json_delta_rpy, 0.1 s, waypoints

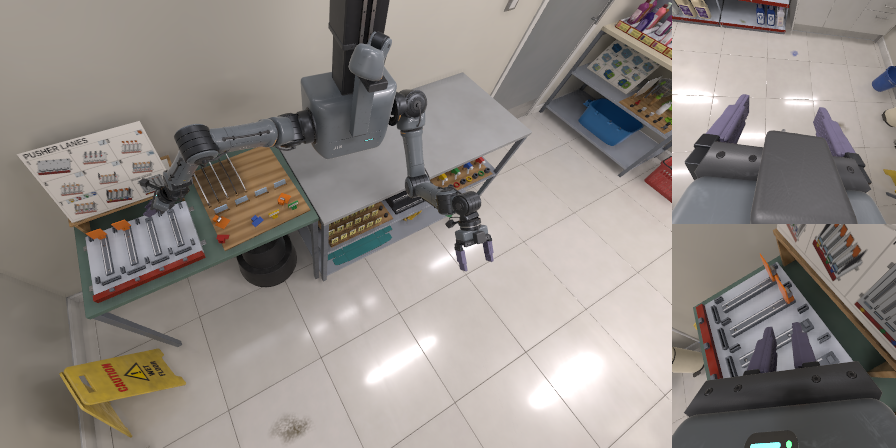R -1 -856 1006, -13 -77 -62, -97 22 -7, 24. L 674 219 1146, 78 0 -62, 0 -100 0, 94. Base. Camera 867 -402 2075, -45 20 -87, 34 94 4

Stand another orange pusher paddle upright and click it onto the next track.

{"right": {"position": {"x": 14.8, "y": 77.7, "z": -1.9}, "rotation": {"roll": -0.3, "pitch": -1.7, "yaw": -11.6}, "grip": 0.44}, "left": {"position": {"x": 0.0, "y": 0.2, "z": 0.8}}, "base": {"forward": -0.1, "left": 0.3, "turn_left": 0.0}}
